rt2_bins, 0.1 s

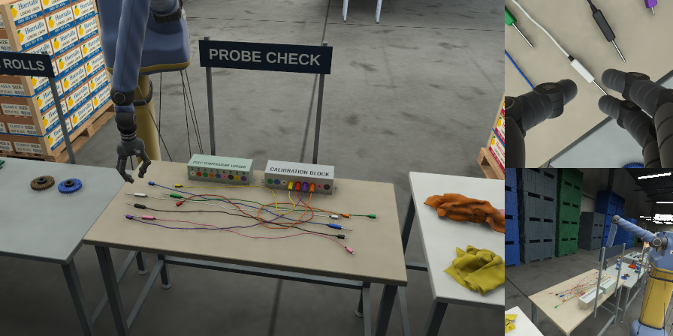R -107 -827 121, -1 0 -100, -91 -41 1, 23, tips 0 -24 176, 15 22 178, -15 21 178. Base. Camera 144 -2406 1123, 13 83 -54, 99 -15 0

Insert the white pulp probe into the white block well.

0 128 129 125 128 128 142 216 128 128 128 128 128 128 128 128 128 128 128 128
